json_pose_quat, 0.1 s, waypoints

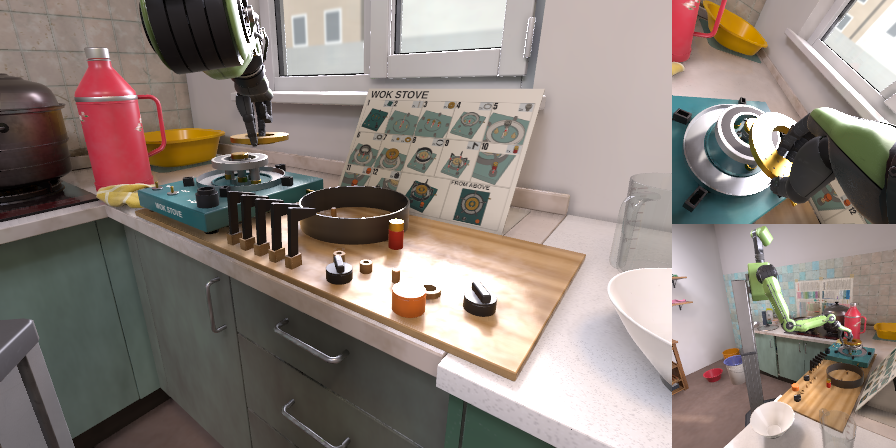R 579 -221 979, 9 -4 -100, 99 -12 9, 25, tips 15 28 124, 24 68 125, 6 69 125, -10 43 56. Base. Camera -286 -295 1097, 93 -10 -35, -12 -99 -2
{"arm": {"position": [0.579, -0.221, 0.979], "rotation": [0.043, 0.748, 0.662, 0.020], "gripper": 0.025, "thumb": [0.015, 0.028, 0.124], "index": [0.024, 0.068, 0.125], "middle": [0.006, 0.069, 0.125], "ring": [-0.010, 0.043, 0.056]}, "base": [0.000, 0.000, 0.000]}

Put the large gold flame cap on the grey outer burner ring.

{"arm": {"position": [0.614, -0.175, 0.964], "rotation": [0.011, 0.721, 0.693, 0.006], "gripper": 0.010, "thumb": [0.019, 0.064, 0.108], "index": [0.022, 0.048, 0.118], "middle": [0.005, 0.050, 0.117], "ring": [-0.010, 0.042, 0.056]}}
